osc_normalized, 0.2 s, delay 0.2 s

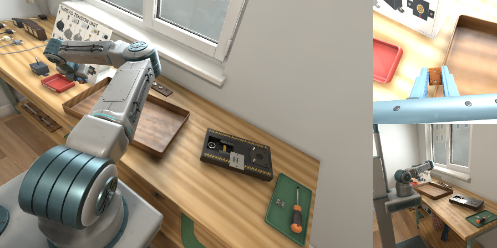R 431 565 103, 45 28 -85, 54 -84 1, 21. Base. Camera 3 -196 662, 66 29 -69, 55 -81 18

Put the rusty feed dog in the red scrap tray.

[-0.064, 0.287, -0.038, -0.011, 0.016, 0.022, 1.00, 0.000, 0.000, 0.000]
